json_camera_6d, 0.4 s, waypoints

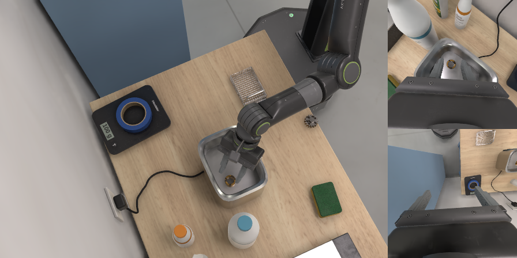R -119 -456 1185, 7 33 94, 40 86 -33, 110. L 102 124 1355, -23 71 67, -83 -50 24, 42. Camera 1480, -6 -33 -94
{"right": {"position": [-0.119, -0.456, 1.185], "rotation": [0.915, -0.397, 0.074, 0.398, 0.857, -0.326], "gripper": 0.110}, "left": {"position": [0.102, 0.124, 1.355], "rotation": [-0.503, 0.501, -0.704, -0.832, -0.500, 0.239], "gripper": 0.042}}

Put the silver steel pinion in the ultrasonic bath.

{"right": {"position": [-0.119, -0.456, 1.185], "rotation": [0.915, -0.396, 0.075, 0.398, 0.857, -0.326], "gripper": 0.110}, "left": {"position": [0.110, 0.049, 1.330], "rotation": [-0.499, 0.469, -0.729, -0.828, -0.507, 0.241], "gripper": 0.068}}
